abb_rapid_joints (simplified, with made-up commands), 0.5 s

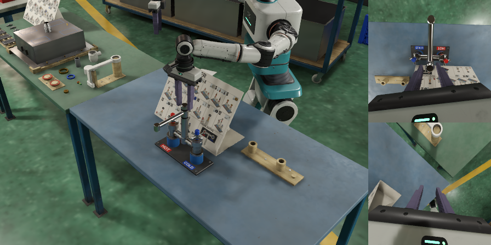R joints 112 22 -105 59 -69 95 -124, 580 -185 279, 0 0 -100, -36 -93 0, 42. L joints 110 56 -100 59 -84 102 -132, 524 493 262, -1 0 -100, 71 -70 -1, 43. Torso joints 374. Base. Camera 688 1789 1168, -10 -79 -61, -99 13 0
T_ROB_R: MoveAbsJ [112.0,22.1,-105.0,58.9,-69.4,95.2,-123.9], v10, fine, tool0;
T_ROB_R: g_MoveTo 42.0;
T_ROB_L: MoveAbsJ [109.6,55.8,-99.6,58.9,-84.3,101.7,-132.1], v10, fine, tool0;
T_ROB_L: g_MoveTo 43.1;
Set_torso [374.1];
Set_base [0.0,0.0,0.0];

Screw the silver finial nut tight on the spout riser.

T_ROB_L: MoveAbsJ [116.2,59.4,-98.7,52.5,-88.1,108.9,-141.7], v200, fine, tool0;
T_ROB_L: g_MoveTo 64.4;
